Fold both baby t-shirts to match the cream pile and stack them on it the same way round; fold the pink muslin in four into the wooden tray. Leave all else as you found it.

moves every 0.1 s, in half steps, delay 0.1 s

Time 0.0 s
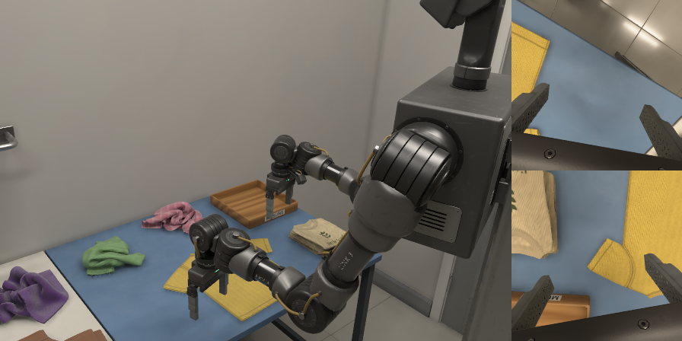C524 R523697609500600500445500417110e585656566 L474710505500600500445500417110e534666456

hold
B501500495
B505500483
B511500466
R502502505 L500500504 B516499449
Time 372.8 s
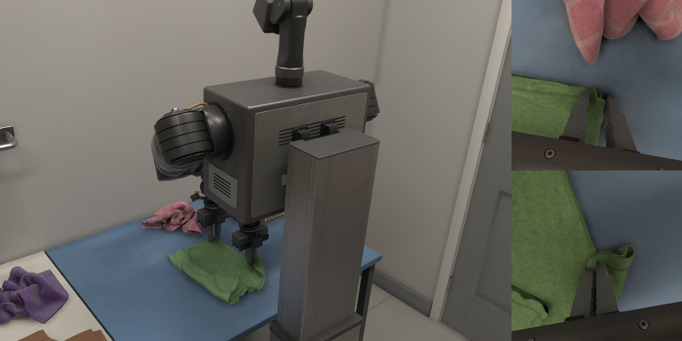C524 R502734585507600505581491558003e517638633 L469735620501600501576499565015e443639570

L496504495501500498496
L496506495
L495506497500500500497
L494504495
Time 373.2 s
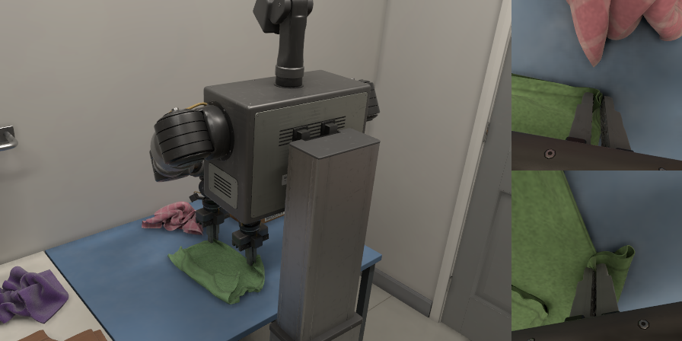C524 R502734585507600505581491558003e517638633 L468735619501600501576498565007e441640570

L494506495500500500495
hold
R500500500 L495504497
L495506497
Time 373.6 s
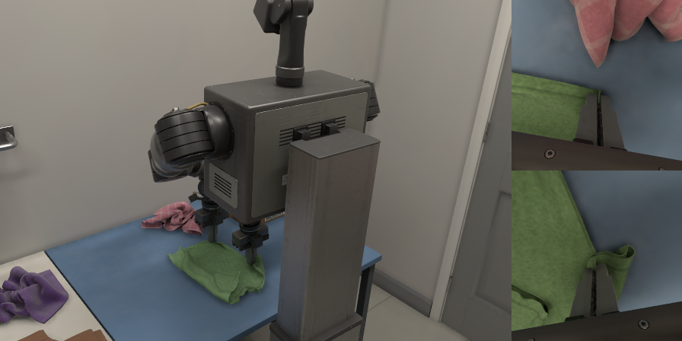C524 R502734585507600505581492558003e517638633 L468735619501600501576498565003e440640569

hold
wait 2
L496504498
hold
hold
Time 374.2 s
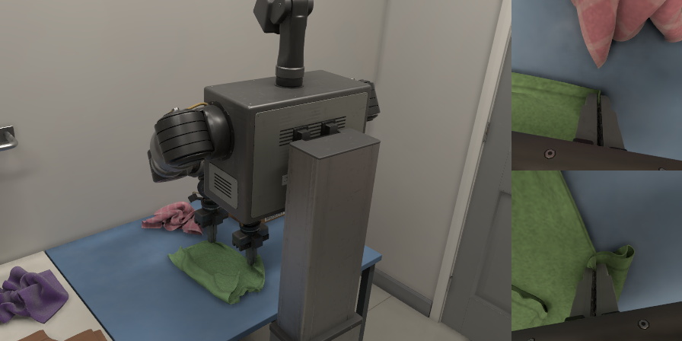C524 R502734585507600505581491558003e517638633 L467735618501600501576498565003e439640569

hold
R496492495500496500500 L497498496502500496500
R489482490500490500500 L494490495503500495500
R485474485501488498500 L488482492506500492500
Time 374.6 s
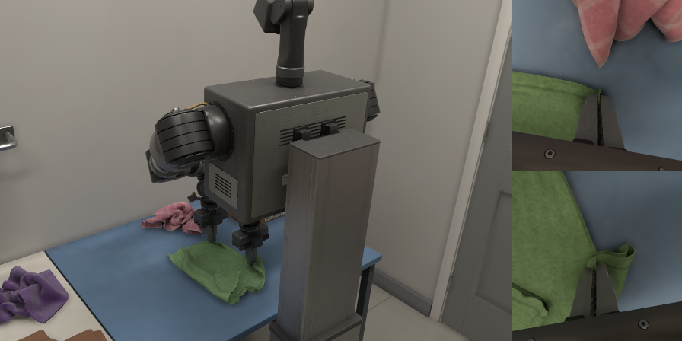C524 R501732585506600505579492560003e516637632 L467734618503600502576496565003e436640568

R484472483501486498500 L488476492507500490500
R486474484500488500500e468476488 L490478493507498490500
R490480488500490500500e471474492 L494482495505500494500
R495490493e480482494
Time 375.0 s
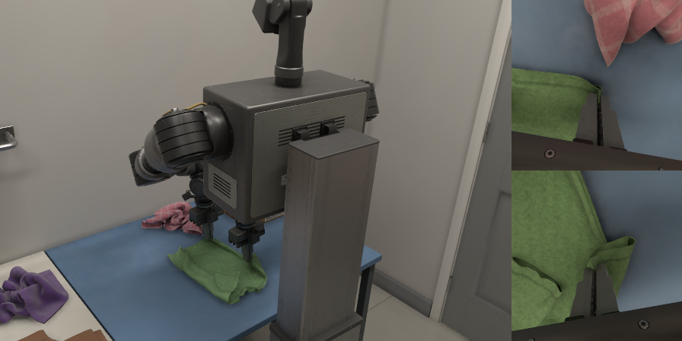C524 R498727582506600506574491567003e510633630 L465730616509599507575489565003e427641564

R499496497 L500496500501500498500
hold
hold
hold
R495496493498494499500 L497496496501500498500
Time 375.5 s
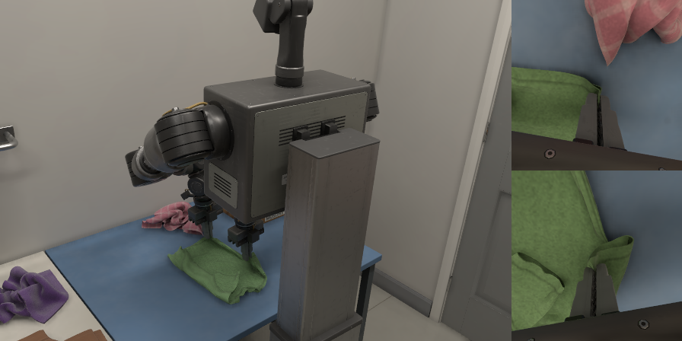C524 R498727581507600506574491567003e509632630 L465729616509599507575488565003e426641564

R489490483498486499500 L495494493505500496500
R482484477498482499500 L491492491506500492500
R479482471498480499500 L489492490506500492500
R477482470499478497500 L489490490507500490500
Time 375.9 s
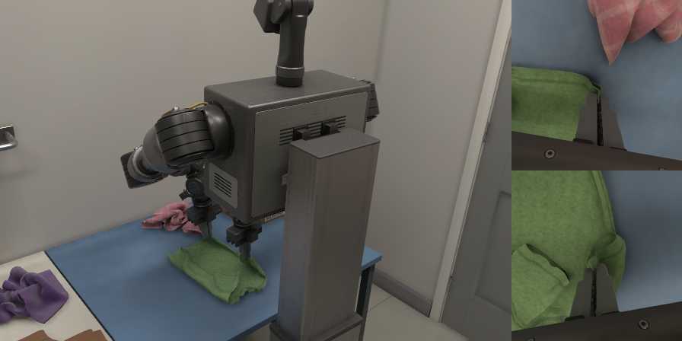C524 R496724578507600506567491574003e505630627 L464728615513599510575484564003e420641560

R478484468498476499500 L489490490509500491500
R478486468498474499500 L488492489510500489500
R478490468498476499500 L488494489510500489500
R477498466498476499500 L489498487509500487500
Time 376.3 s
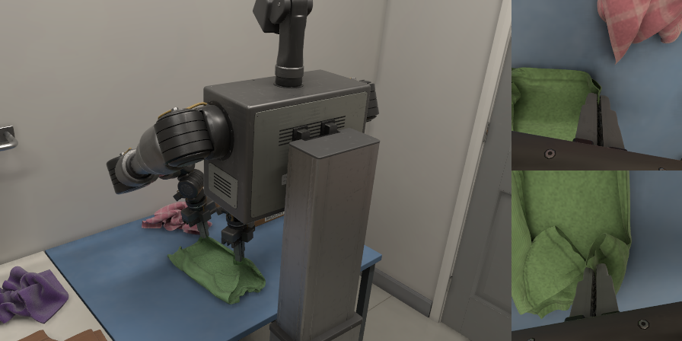C524 R491721572507600505554492584003e498628621 L461726613519597516573475563003e413643553

R477506466498474499500 L489502487513500484500
R478512464499474497500 L487506486514500482500
R476516463499474497500 L484508487516500481500
R476518463499474497500 L486510488516500481500
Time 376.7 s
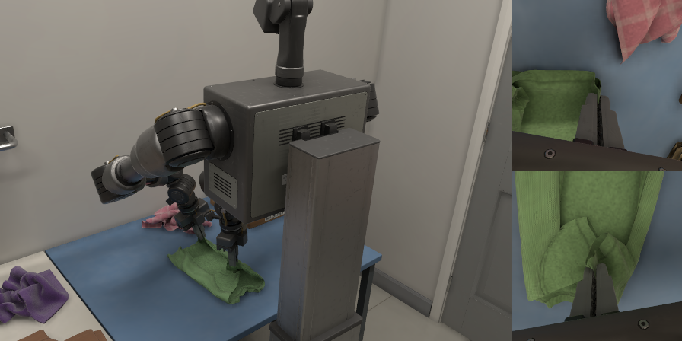C524 R487723565507600506538492592003e494630613 L459727611529593524570462561003e405647543

R478520468499476497500 L488510489515500483500
R484516474499480497500 L489508490512500486500
R488512480498484499500 L493506492509500487500
R493508487 L497504496506500492500
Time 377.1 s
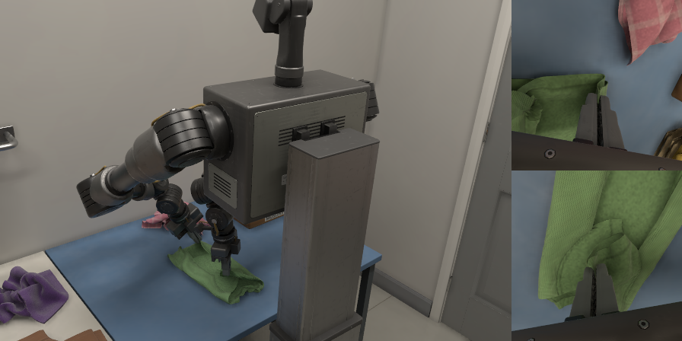C524 R483726559508599507523492597003e491631606 L456729608539586532565449556003e401650534

L498502499
hold
hold
hold
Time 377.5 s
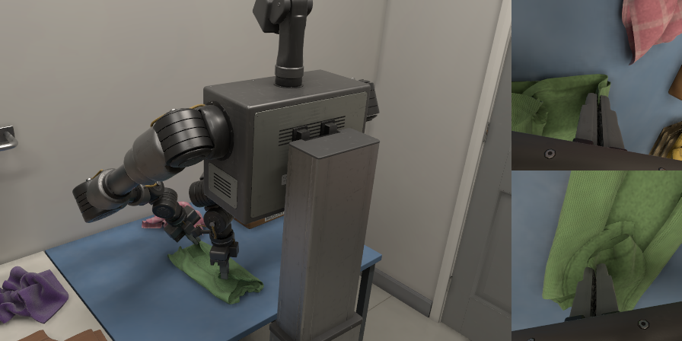C524 R482727558508599506521492598003e490631606 L456729608541585534564447555003e400650532

R498500495499498502500 L496502495502500496500
R495502488495498504500 L490504493505500496500
R494504481494496508500 L484504487506500492500
R492506480493496510500e512516506 L484504487507500490500
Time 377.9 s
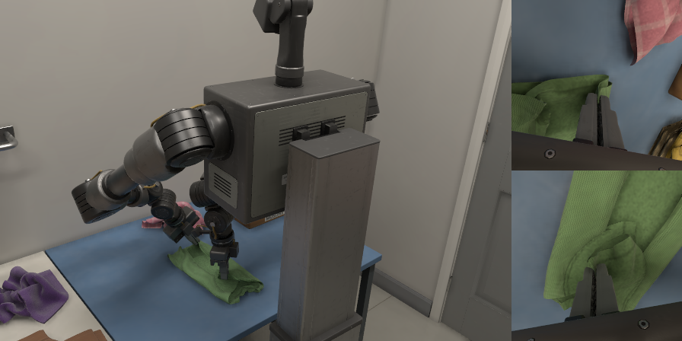C524 R481727556506600505520494598003e491632606 L455730607543583535563445554003e399651529

R494504481494496508500e517522506 L485504490507500490500
R496504487495498506500e517522506 L487504491505500494500
R497502492e511514506 L493502496
L497502496
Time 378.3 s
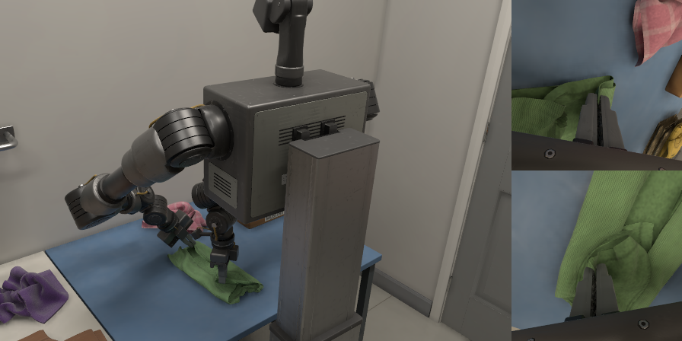C524 R480728553501600501518499598003e494636607 L452730605547579539560439552003e397652525

hold
hold
hold
R501500498499500502511 L500500500501500498510
hold
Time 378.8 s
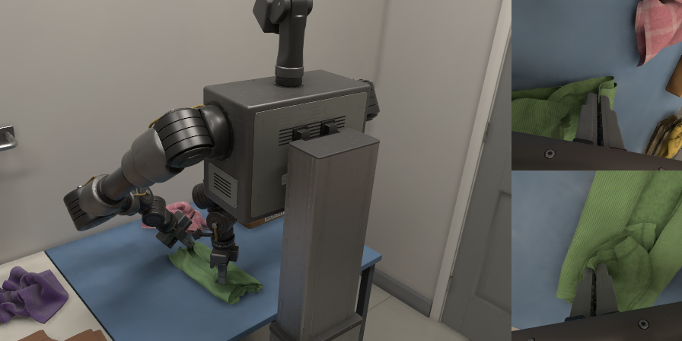C524 R480728553500600501518499598003e494636607 L451730605547579539560439552003e397652525

R501502498497500501500
R500500500498500499516 L500498500500500500516
R500498500500500500500 L497500496
L496500495
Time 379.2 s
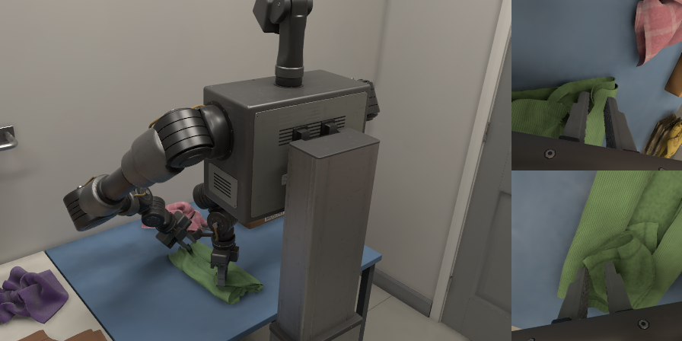C524 R480728553500600499518500598020e494636607 L451730605548579539559438552024e397652524

R499494497 L491498491498500504500
R496490498 L486494488495500506500
R496484498 L482492486492500512500
R496480498 L480490483488500514500
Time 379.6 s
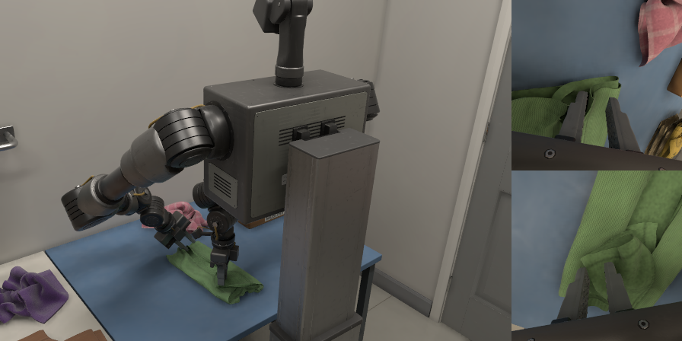C524 R480727552500600500518500598020e493635607 L449730603546581537561441553024e395650524

R499472497500502500500 L481484481485500515500
R502466501500506500500 L480478483485498517500
R504460502500510500500 L481472484482496518500
R504460505500512500500e485462508 L484468483482494518500
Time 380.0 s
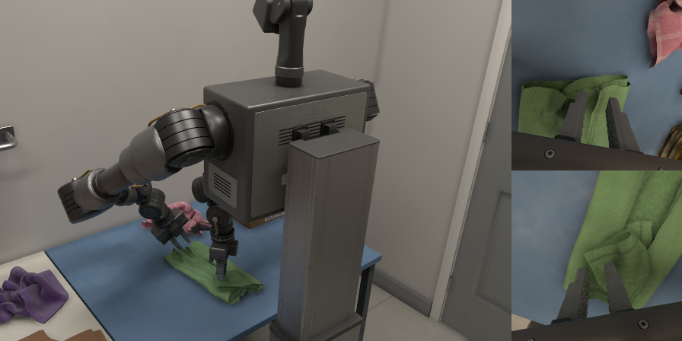C524 R480721552500600500521500598020e492632608 L445726599536589530566454559024e393645527

R506460505500516500500e480452508 L488462480481492515500
R509464509500520500500e484456510 L490458475482488513500
R512466511500526500500e489460512 L492454471483484511500
R516468513498528499500e490454515 L496454469484480510500
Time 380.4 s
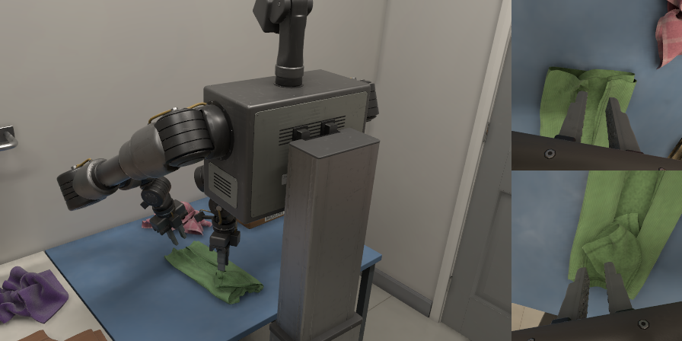C524 R481713554499600500532501595020e489623610 L442719595525595520566468568024e391639532

R517468515498530499500e494462515 L498452470484478510500e491460527
R519472516501528498520 L500456469485478508516e488452532
R515476515501524498500 L500462473487480507500e488446532
R511482510500520500500e497478510 L500472478490484506500e491454527
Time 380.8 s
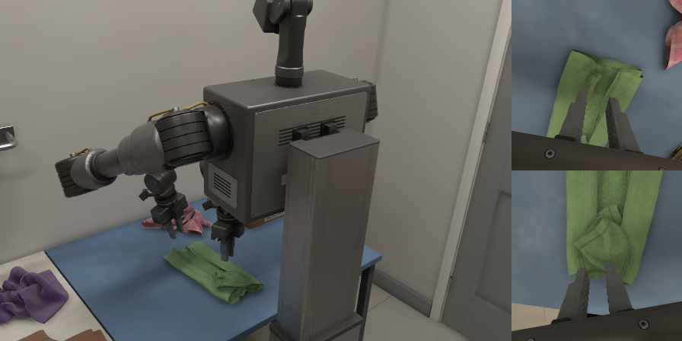C524 R484707557500600500550500586020e488617613 L442709589516598514556479580029e389631537

R505490507500512500500e497480505 L499484488e496470516
L500494496
L501498498498500499500
hold
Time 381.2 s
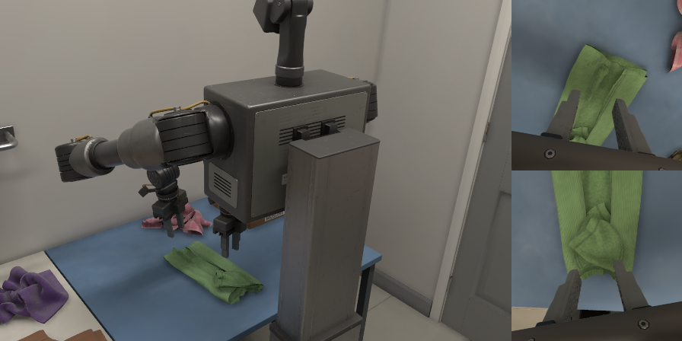C524 R485705558500600500557500582040e488614614 L442706587513598512553483583040e389627539

L500500500
hold
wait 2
R504498502500508500500 L506498492500494500500
R509496505500516500500 L510496485497488501500e499490506
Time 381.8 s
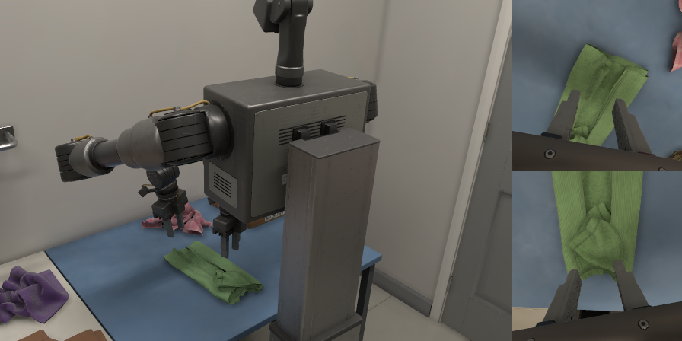C524 R485705558500600500557500582040e488615614 L442707586513598511552483584040e389627539

R512494506499522502500 L515494476495482502500e497478514
R514494507499524502500 L516490474495480502500e499470520
R515494510499528502500 L520490470493476501500e501472521
R517492511497530501500 L519490467493474501500e503468524
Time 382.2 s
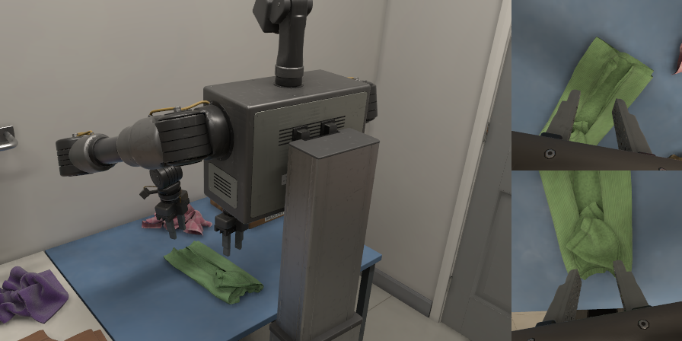C524 R488704559499600499569501573040e489615616 L445705582511599510541486590040e388622542

R519492512497532501500e504484513 L521490464493474501500e507468526
R519492512500534500500e496472507 L521488464494474503500e509468530
R519492512500534500500e498476508 L524488463494472503500e512468533
R520492510498536499500e506490514 L522490462494470503500e516468535
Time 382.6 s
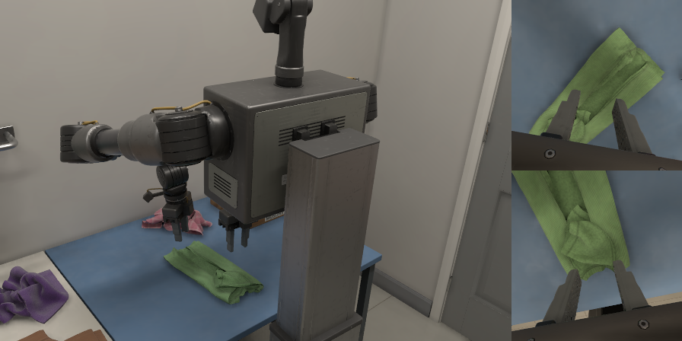C524 R491703562498600499583502555040e490611619 L449703575508599507524491597040e390616548

R519492512497536501500e511496517 L524492463493470501500e518470534
R519492512497538501500 L524492463493472501500e520478531
R519494512497536501500 L523492465495472502500e522480532
R518496509497536501500 L523492465496474503500e524482533
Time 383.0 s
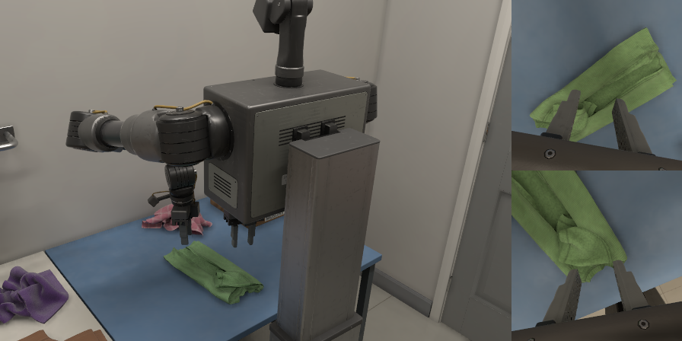C524 R495701564497600498595504532040e492611622 L453701567506600505504495600040e394611555

R516498508497534501500 L521494468497476501500e524484528
R514498507498534499500 L522498471497476501500
R513498505498534499500 L524498476498478499500
R511500506497534501500 L524500476498480499500
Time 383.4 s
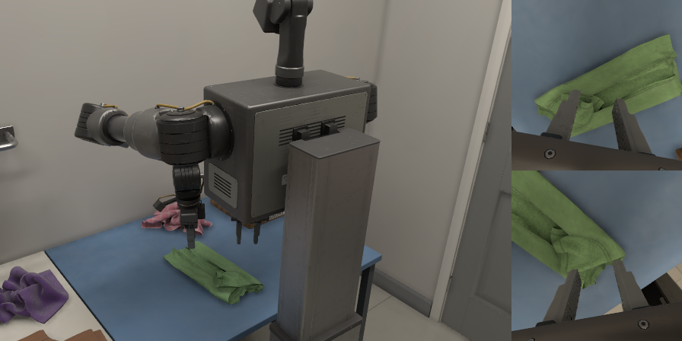C524 R498701565496600497600504508040e494611624 L458700561504600504487497599040e399610560

R512502504497536501500 L526500480499480497500
R513500505496536500500 L530502482499480497500
R513500505495538502500 L533500483500480496500e533500524
R512500504495538502500 L534502486502480496500e539488534
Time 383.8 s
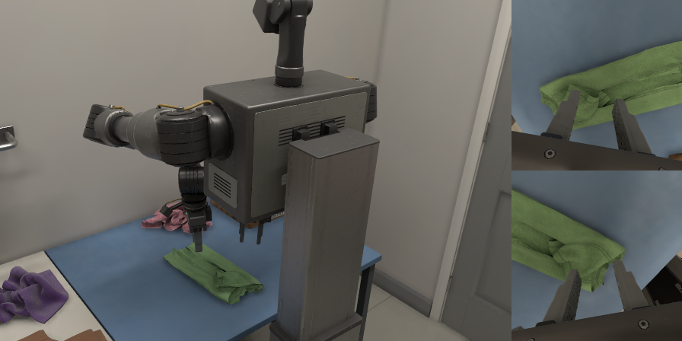C524 R500701566495600495598504483040e496612627 L463701557505600504473497596040e404611563

R512500504495540502500 L536500487502480496500
R512500504496538500500 L538502488500482496500
R512502502496538500500 L537502490500482496500
R511502501496538500500 L534502491502482496500
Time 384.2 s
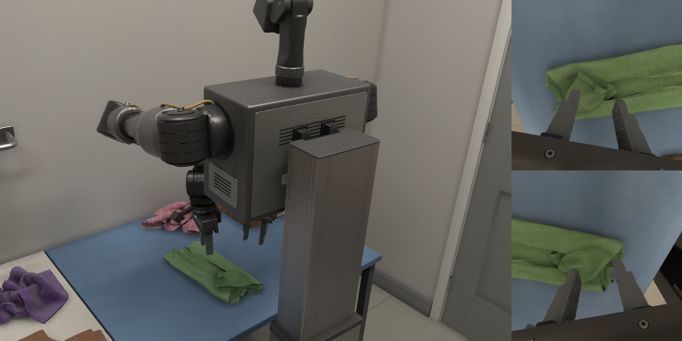C524 R503701567492599494590504457040e498613629 L470701554507600506460498592040e412611569

R511502501493536501500 L534500491503482495500
R510500503493534501500 L536500492501484494500
R510500503496532500500 L534502495500486496500
R508500502496530500500 L531502496502488496500
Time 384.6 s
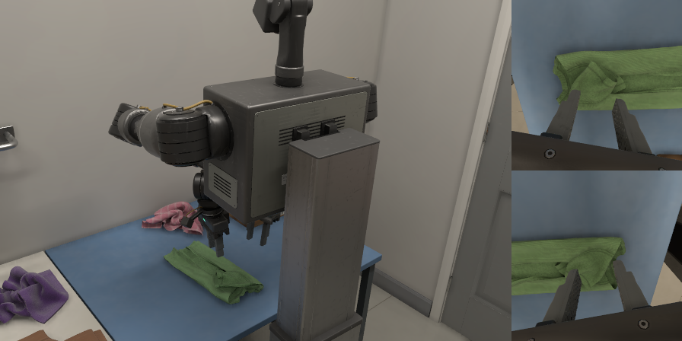C524 R505701568490599492576502436040e501615631 L477701553510599508449498586040e419614572

R506500501496526500500 L527502496502488496500
R506500501496524500500 L523500494500490496500
R506500501496520500500 L520500497499490497500
R504502500496514500500 L515500497501492498500
